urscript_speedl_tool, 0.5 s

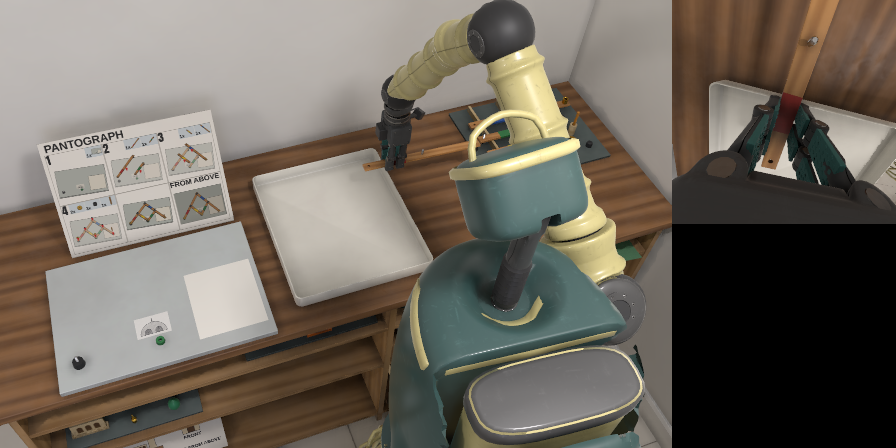R 163 1373 1329, 0 100 0, 29 0 -96, 21. Base. Camera 1497, 1 78 63, 100 -1 0

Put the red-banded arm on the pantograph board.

speedl(in_tool([0.000, -0.001, 0.001, 0.00, 0.00, 0.00]), a=5)
rq_move(232)
set_base([0.000, 0.000, 0.172])
